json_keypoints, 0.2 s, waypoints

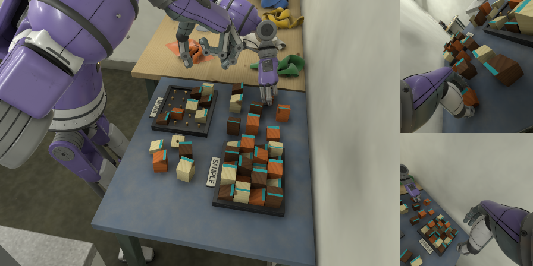R 335 -300 410, 1 0 -100, 100 0 1, 51, tips 15 14 124, 24 80 126, 6 80 125, -10 40 66. L 577 61 21, 24 -5 -97, 20 98 0, 36, tips 15 -22 125, 24 -72 126, 6 -73 126, -10 -41 66. Base. Camera 298 -804 730, 3 70 -71, 100 -5 -1
{"right": {"points": [334.4, -300.1, 530.0, 299.5, -300.0, 409.8, 370.6, -300.1, 410.2], "thumb": [14.7, 13.8, 124.2], "index": [23.6, 79.7, 125.6], "middle": [5.9, 80.0, 125.1], "ring": [-10.0, 39.9, 66.2]}, "left": {"points": [548.8, 66.3, 137.5, 582.7, 87.9, 21.1, 571.6, 33.2, 21.1], "thumb": [14.7, -21.6, 124.7], "index": [23.6, -71.8, 125.7], "middle": [5.9, -73.1, 125.6], "ring": [-10.0, -40.6, 66.0]}, "base": [0.0, 0.0, 0.000]}

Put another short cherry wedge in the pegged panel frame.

{"right": {"points": [334.4, -300.1, 530.0, 299.5, -300.0, 409.8, 370.5, -300.0, 410.2], "index": [23.5, 80.1, 125.6], "ring": [-10.1, 39.9, 65.5]}, "left": {"points": [548.7, 65.9, 136.8, 581.1, 80.3, 20.4, 573.0, 40.3, 20.3], "thumb": [15.7, -26.6, 123.7], "index": [23.6, -66.8, 124.7], "middle": [5.9, -69.1, 124.6], "ring": [-10.0, -40.6, 66.1]}, "base": [-0.2, -0.1, 0.000]}
